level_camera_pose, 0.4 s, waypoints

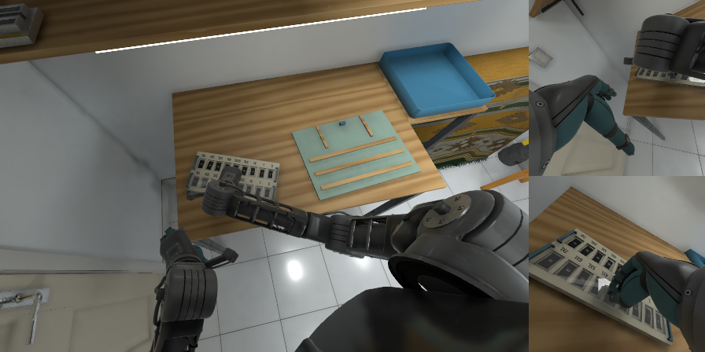R -123 723 286, -3 100 4, 17 -3 98, 6, tips 15 35 124, 24 55 125, 5 56 124, -10 43 57. L -181 578 54, 0 100 0, 71 0 -71, 96, tips 15 12 123, 21 -106 124, 4 -106 125, -13 -107 122. Base. Head -45 66. Camera 757, 0 91 41, 100 0 0
R469681322497600504517497598006t500500500i500500500m500500500r500500500 L455644264500600500571500429096t500500500i500500500m500500500r500500500 B500500500 E500500

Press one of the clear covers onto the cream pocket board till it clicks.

R470685321497600503517497598000t504527488i496487494m500489495 L455644263 E501500
